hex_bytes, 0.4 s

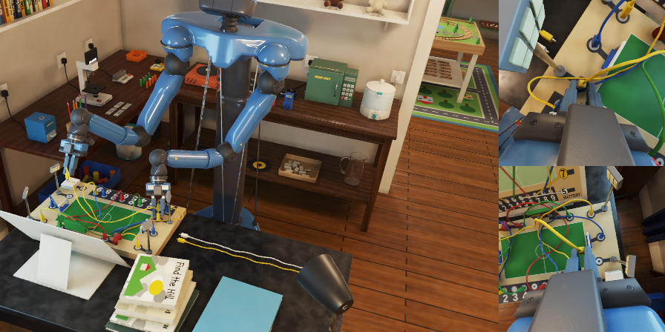R -631 1117 1576, -15 85 -51, -96 0 28, 12. L -272 1250 1517, 6 85 -52, -100 0 -10, 22. Base. Camera 1306, 4 55 84, 100 -8 0

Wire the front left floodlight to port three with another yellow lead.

66C44D7B9800800800FF581E7F564D800800800AE7800800800
